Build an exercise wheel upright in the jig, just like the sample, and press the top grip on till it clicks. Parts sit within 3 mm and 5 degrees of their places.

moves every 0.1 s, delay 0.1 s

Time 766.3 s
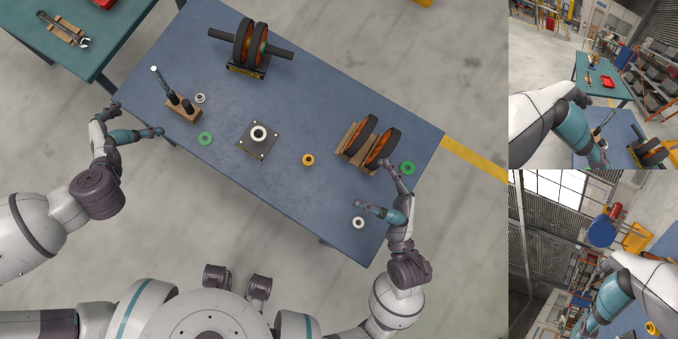C580 R580702276424483562561512578119t521486652i530630654m506630655e605797147 L424688315545565562586486452119t521513652i530370654m506370654e336626200

hold
R500498500 L500498500
R500494500e503492497 L500494499e496500502
R500489499e504485495 L500488499e493498504
R499483499e503480494 L499483499e493492505
R499479499e503477496 L499480500e495486504
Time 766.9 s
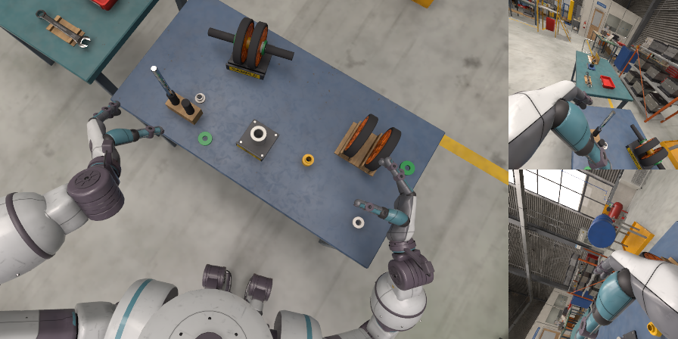C580 R580699276424483562561512578119t521486652i530630654m506630655e606794147 L424686315545564562586486452119t521513652i530370654m506370654e335626201

R500475500e505473498 L500475500e496483502
R501471500e508472500 L501471500e497482500
R501473500501500500500e506474500 L500473500501500500500e498481500
R500475500e504475500 L500475500e499481499
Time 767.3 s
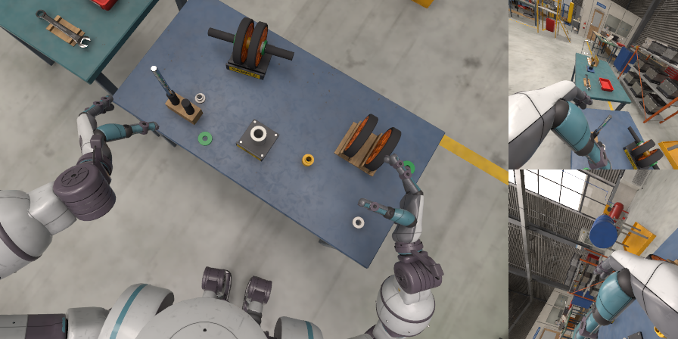C580 R579689276424483562561512578119t521486652i530630654m506630655e608784146 L424676315545565562586486452119t521513652i530370654m506370654e333620202

R500479500e502478499 L500479500e499481500
R500478500e502478500 L500478500e499481500
R500479500e501479499 L500479500e499481500
R500478500e502478500 L500478500e499480500
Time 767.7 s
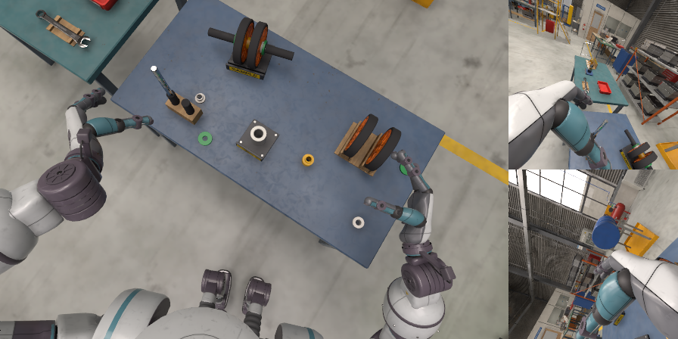C580 R580679276424482562561511578119t521486652i530630654m506630655e609774146 L424666315545564562586486451119t521513652i530370654m506370654e333612202

R500479500e501478500 L500479500e500480500
R500479500e500478499 L500479500e500480500
R500478500e501478499 L500478500e500479499
R500478500e501478499 L500478500e500478499
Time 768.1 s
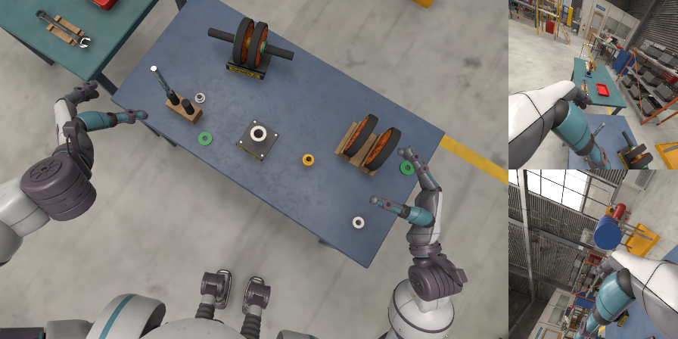C580 R579670276424482562561511578119t521486652i530630654m506630655e610765146 L424657315545564562586486452119t521513652i530370654m506370654e333604202

R500478499e501477499 L500478499e500478499
R500477499e500477499 L500477499e500478499
R500477500e500477499 L500477499e500477499
R500477500e500476499 L500477500e501475498
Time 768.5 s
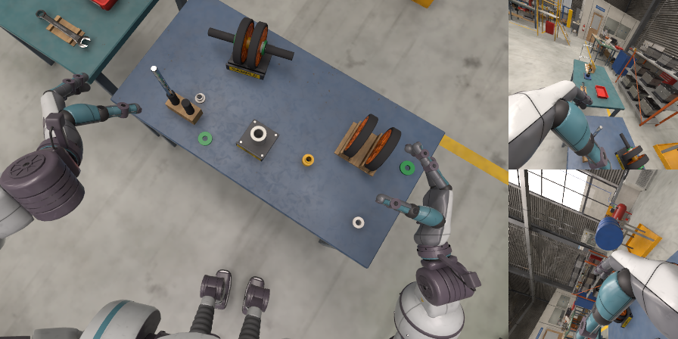C580 R579661275424482562561511578119t521486652i530630654m506630655e610756146 L424648315545564562586486451119t521513652i530370654m506370654e333595201

R500477500e500476498 L500478500e501475498
R500478500e499476497 L500478500e501475499
R500479500e498476497 L500478500e501474499
R500479500e498476496 L500479501e502474500
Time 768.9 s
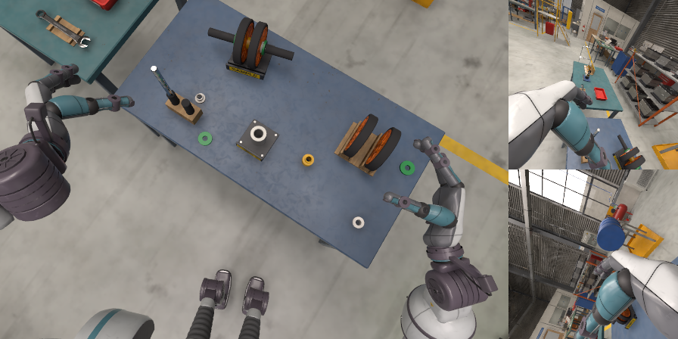C580 R579652276424482562561511578119t521486652i530630654m506630655e610746145 L424639314545564562586486451119t521513652i530370654m506370654e333585201

R500483500e497477494 L500483501e502474501
R500489501e495479491 L500489501e502475503
R501495501499500500500e496485492 L500495501499500500500e502483504
R501500501e500492495 L500500502
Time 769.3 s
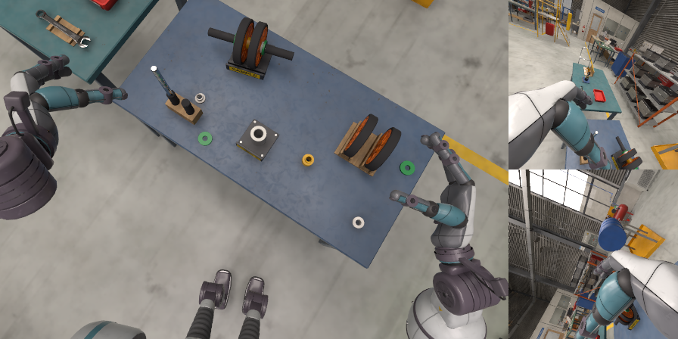C580 R579645276424482562561511578119t521486652i530630654m506630655e609737143 L424631315545564562586486452119t521513652i530370654m506370654e334574201

L500503501
R500499501
hold
L500498499
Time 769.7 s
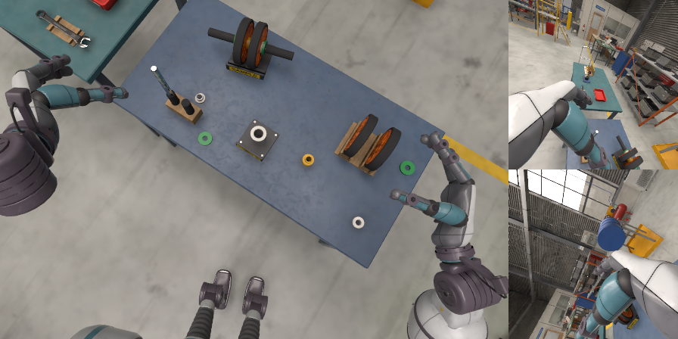C580 R580645276424483562561512578119t521486652i530630654m506630655e609735141 L424632316545565562586486452119t521513652i530370654m506370654e334573202

R500499500 Lt500498501i500502501m500502500
R501502506498500497500 Lt500495501i500505501m500506500
R503506512496500495500 Lt500492501i500508501m500509500
R504511520494500491500 Lt500490501i500510500m500510500
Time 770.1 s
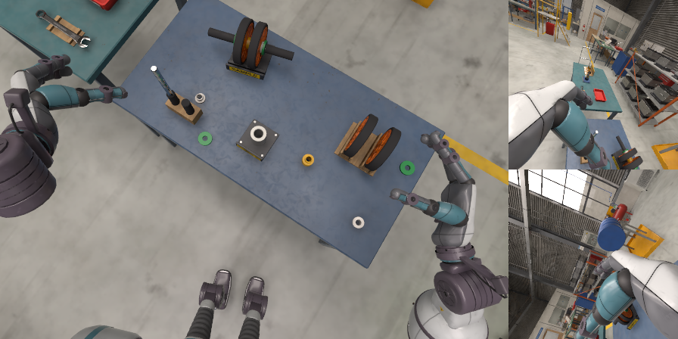C580 R580646277423485562561512578119t521486652i530630654m506630655e610734142 L424632315545565562586486452118t522511653i530373654m506372654e334573202

R504517525492500488500 Lt500490500i500510500m500511500
R503521528491500485500 Lt500489500i500510500m500511500
R501524527490500484500 Lt500489500i500510500m500511500
R498528525489500484500 Lt500489500i500511500m500511500
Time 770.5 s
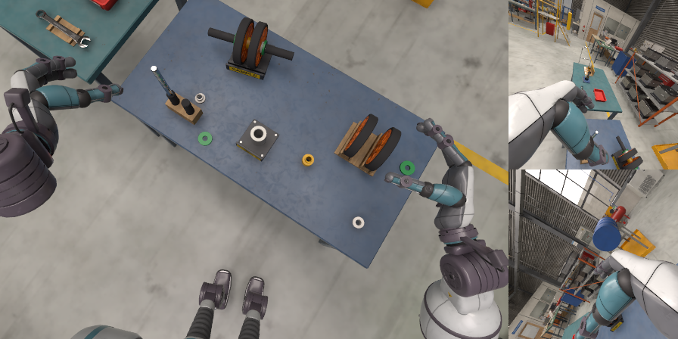C580 R581653286422503562562510577119t521486652i530630654m506630655e619725145 L424632315545565562586486452092t522498653i530386655m506386654e334572202

R495530521489500484500 Lt500489500i500511500m500511500
R491533517489500484500 Lt500490500i500511500m500511500
R489535514489500484500 Lt500490500i500511500m500511500
R485539511489500483500e509484513 Lt500491500i500505500m500505500
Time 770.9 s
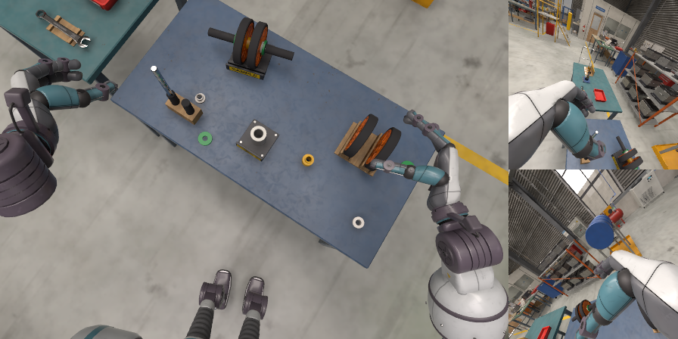C580 R579666295425529560564507577119t521486652i530630654m506630655e627713149 L424632315545565562587486452066t522485653i530400655m506399655e334572202

R482542507489500483500e506490514 Lt500493500i500505500m500505500
R478544503489499484500e503495514 Lt500498500i500503500m500504500
R476547499489499484500e501499514 Lt500498500i500503500
R474546496490499484500e497503514 Lt500494499i500505499
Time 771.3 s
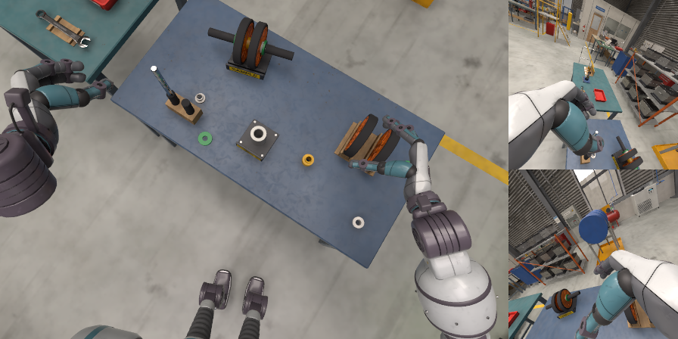C580 R573685298434554553565504576119t521486652i530630654m506630655e630709154 L424632315545565562587486452049t522477653i530407655m506407654e335572202

R473546493490500485500 Lt500499500i500501500
R474541492491500488500
R477536491493500490500 Lt500502500
R483527493495499492500
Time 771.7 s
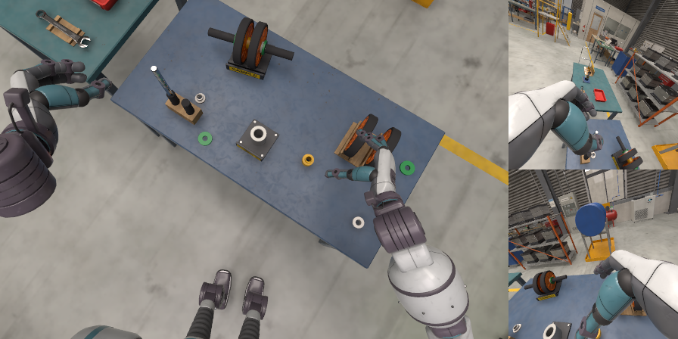C580 R562704295447573544565501576119t521486652i530630654m506630655e628711159 L424632315545565562587486452045t522475653i530410655m506409654e334572202

R489517495496499495500
R495507498
R499502500
hold
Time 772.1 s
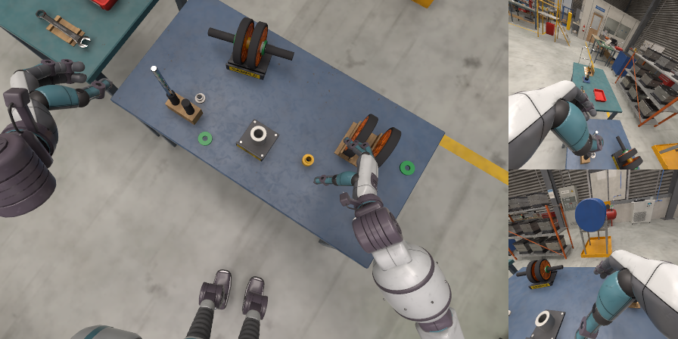C580 R558712293453579540565500576119t521486652i530630654m506630655e626714161 L424632315545565562586486452046t522475653i530409655m506409654e334572202

hold
hold
L500500500500500499500
L500501500499499497500
L500503501498499495500
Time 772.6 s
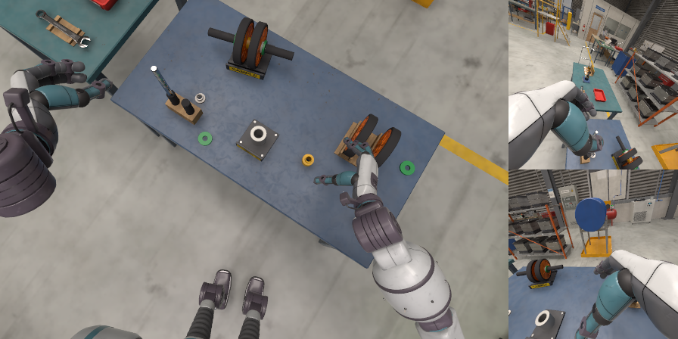C580 R558712293453579539564500576119t521486652i530630654m506630655e626714162 L424632315545564562586486452046t522475653i530409655m506409654e334573202

L500505502498498492500e495507501
L500507502497498489500e493509501
L501508502496497486500e491512501
L501508503495496484500e489515503
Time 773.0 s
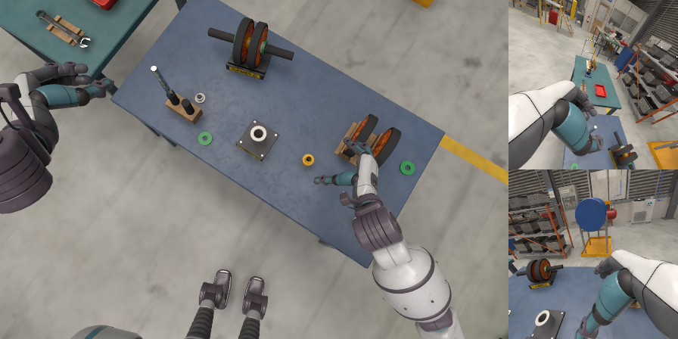C580 R558713293453579539564501576119t521486652i530630654m506630655e626714162 L425634316550561561585475454046t522475653i530409655m506409654e332575203

L501511503494496481500e487519503
L502511503494495479500e485521502
L502512503493494476500e485523503
L503512504492493473500e484527503
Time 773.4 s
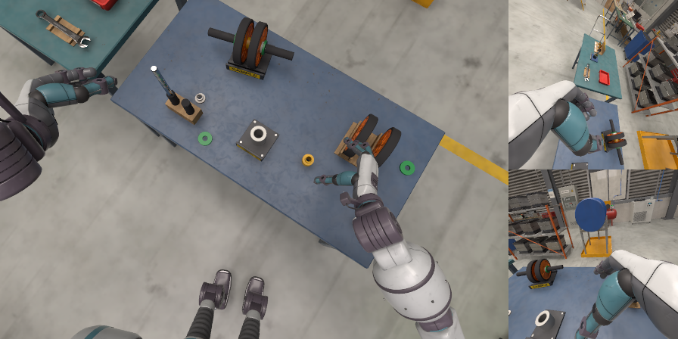C580 R558712293453579539564500576119t521486652i530630654m506630655e626714162 L426637317561551560578450462046t522475653i530409655m506409654e327582204

L503509505491492471500e483529503
L503511506489491469500e483533504
L503509507488491467500e483535503
L502509508487490465500e483538503
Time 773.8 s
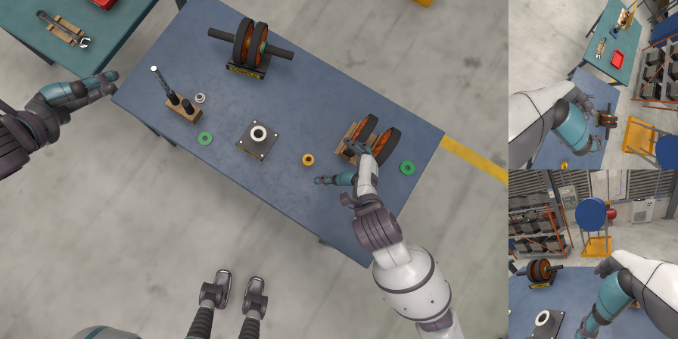C580 R558712293453579539564500576119t521486652i530630654m506630655e626714161 L428640319571532563555419479046t522475653i530409655m506409654e321594205

L501507509486489464500e483541503
L501507510485488462500e484543503
L499507512483487460500e485546503
L497506513482486459500e486549503
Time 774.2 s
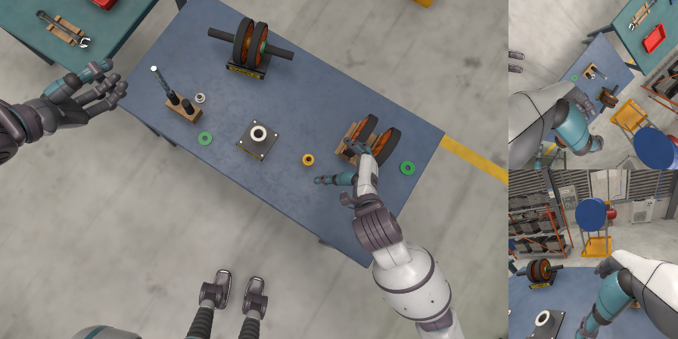C580 R558713293453579539564501576119t521486652i530630654m506630655e626714162 L429643323570508571509400502046t522475653i530409655m506409654e314609207

L495506515481486458500e488551503
L492508516480486457500e490553502
L490509518478486456500
L487508520478486455500
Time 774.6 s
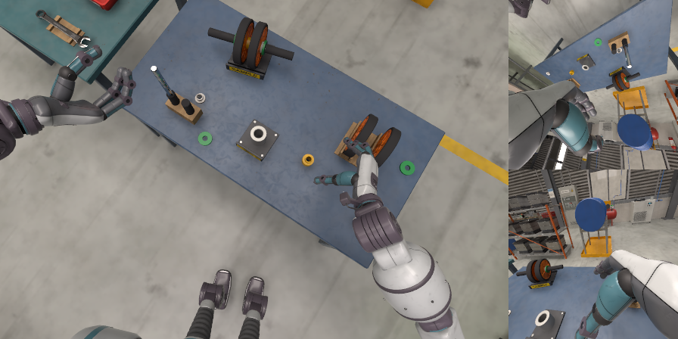C580 R558713293453579539564501576119t521486652i530630654m506630655e626714161 L427644329553492584450417524046t522475653i530409655m506409654e309628208

L485513522477487455500
L482516523476487455500e499559500
L480519523475487455500
L480524523475487454500
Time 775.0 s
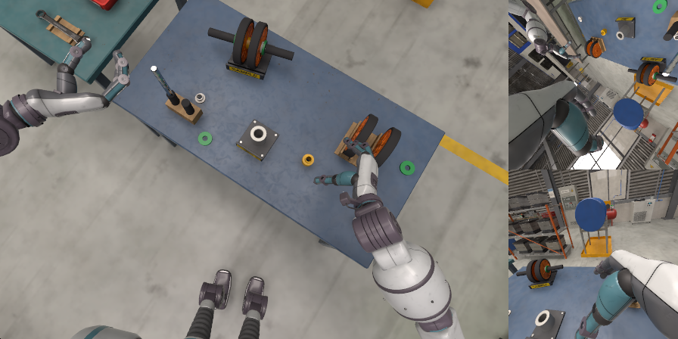C580 R558712293453579539564500576119t521486652i530630654m506630655e626714161 L420649339530496595408474528046t522475653i530409655m506409654e308649208

L479529524475487454500
L478534523475488455500
L478538522475488456500
L480543521475488456500
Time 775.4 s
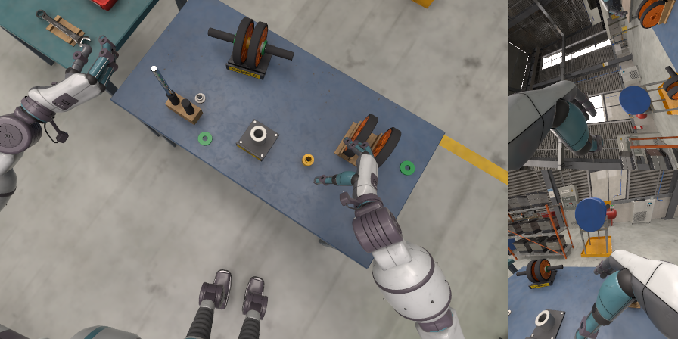C580 R558712293453579539564500576119t521486652i530630654m506630655e626713161 L410660348517518597410543508046t522475653i530409655m506409654e310673208

L482547520476488457500
L484550517476488458500e518550497
L486554515477489460500e518545496
L490556512477489462500e519543496
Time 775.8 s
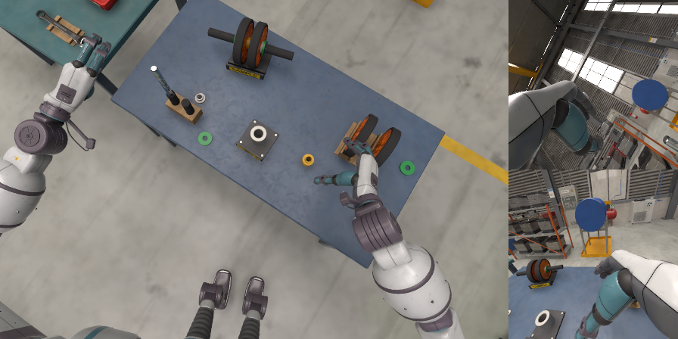C580 R558712293453579539564500576119t521486652i530630654m506630655e626714161 L403679356520541589452583472046t522475653i530409655m506409654e317694207

L494558510478489463500e522543496
L497558507479489465500e522540496
L500557505480489467500e523537496
L503558502480489469500e522534496
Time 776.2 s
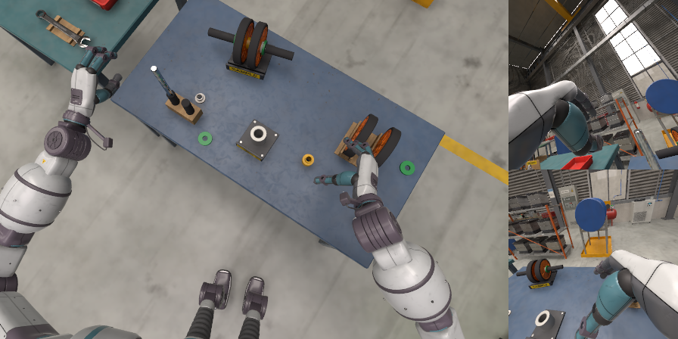C580 R558712293453579539564500576119t521486652i530630654m506630655e626714162 L400702361535553577504581442046t522475653i530409655m506409654e325710206

L506554500481490472500
L508554498482491474500
L509549497483491476500e521526496
L511546495484491479500e518521497
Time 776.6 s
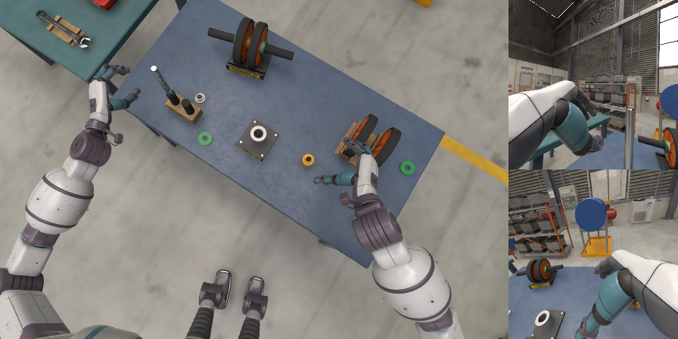C580 R558712293453579539564500576119t521486652i530630654m506630655e626714162 L403725361549556567542553426046t522475653i530409655m506409654e334723204

L512540494486492482500e516518497
L512538494487493483500e516517497
L511532494489494485500e514514498
L511527495490495488500
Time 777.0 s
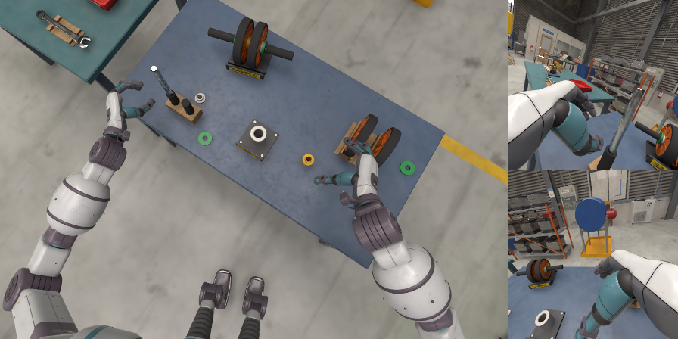C580 R558712293453579539564500576119t521486652i530630654m506630655e626714162 L408742359558554562561522424046t522475653i530409655m506409654e341732202

L510522495492496491500
L508517496494497493500
L505512497496498495500
L503507498497499497500
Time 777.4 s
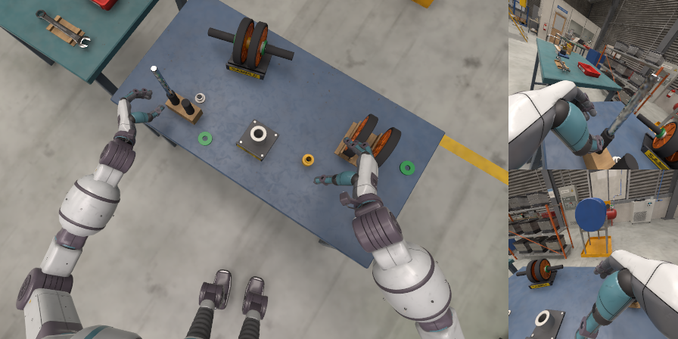C580 R558712293453579539564500576119t521486652i530630654m506630655e626714162 L412751357562552559567504426046t522475653i530409655m506409654e346737201

hold
hold
hold
L505503505e503501506
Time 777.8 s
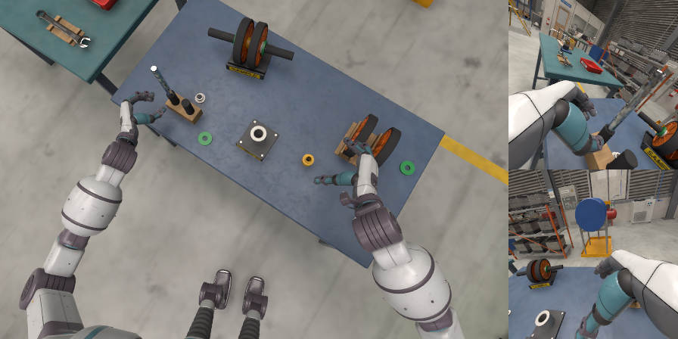C580 R558712293453579539564500576119t521486652i530630654m506630655e626714162 L413753356563551558568500427046t522475653i530409655m506409654e347737201

L510505510e509504511
L516508515e516508515
L519509518e520510517
L519512517
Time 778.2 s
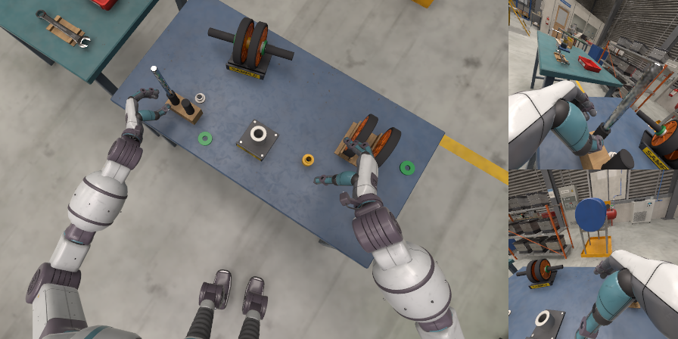C580 R558712293453579539564500576119t521486652i530630654m506630655e626714162 L418756361563552558568500427046t522475653i530409655m506409654e350739205

L516512515
L512511510
L508509507
L504506503
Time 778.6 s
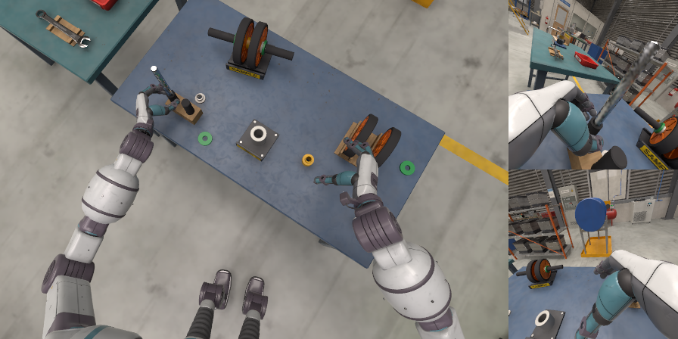C580 R558712293453579539564500576119t521486652i530630654m506630655e626714162 L424760366563552558568500426046t522475653i530409655m506409654e358743211

L501502502
hold
Lt500499500i500502500m500502500
Lt500495500i500506500m500505500
hold
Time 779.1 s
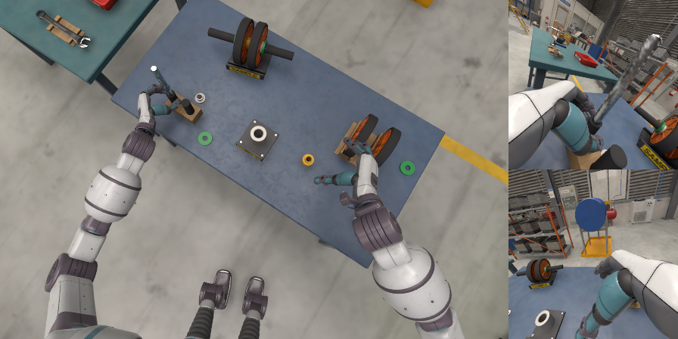C580 R558712293453579539564500576119t521486652i530630654m506630655e626714162 L424761367563552558568500427046t522475653i530410655m506410654e360744211

Li500506500m500505500
Lt500497500i500506500m500505500
Lt500497500i500506500m500505500
Lt500497500i500506500m500505500
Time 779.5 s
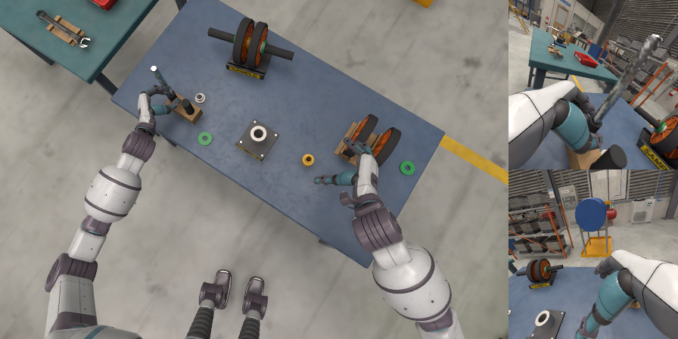C580 R558712293453579539564500576119t521486652i530630654m506630655e626714162 L424761367563552558568500427034t522470653i530417655m506416654e360744211

Lt499496500i500506500m500505500
Lt499500500i500502500m500501500
Lt501489498i500507498m500503499
Lt502477494i500513495m500506497
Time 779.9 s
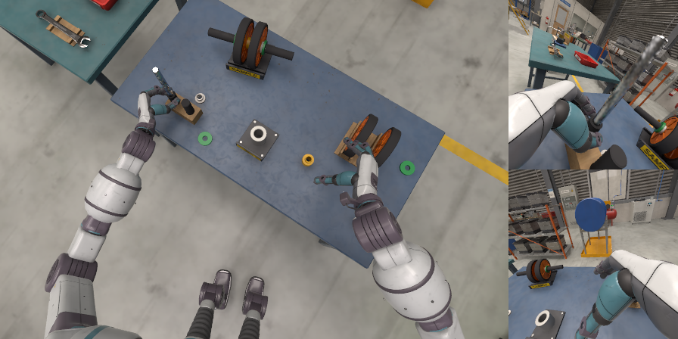C580 R558712293453579539564500576119t521486652i530630654m506630655e626714162 L424761367563551558568500427028t521469653i530422655m506420655e360744211

Lt503469490i500519493m500509496
Lt503471491
Lt503470490i499520492m500511496
Li499520493
L500500500
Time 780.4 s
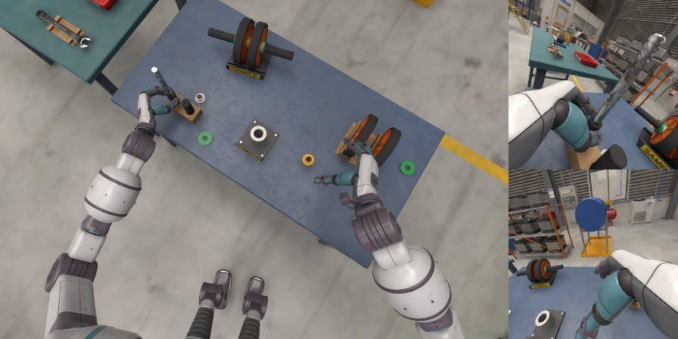C580 R558712293453579539564500576119t521486652i530630654m506630655e626714162 L424761367563552558568500427024t522466653i530423655m506420654e360744211

hold
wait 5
L500493500
L500484500
L500475500e491491506
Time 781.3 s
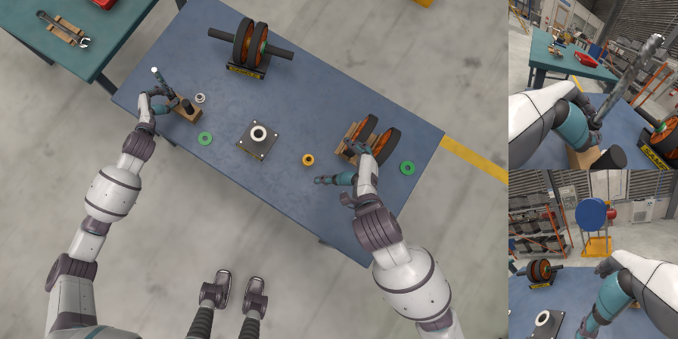C580 R558713293453579539564501576119t521486652i530630654m506630655e626714162 L424761367563552558568500427024t522466653i530423655m505420654e360744211

L500472500e489489507
L500469500e489489508
L501466500e491489509
L504460497e492490509
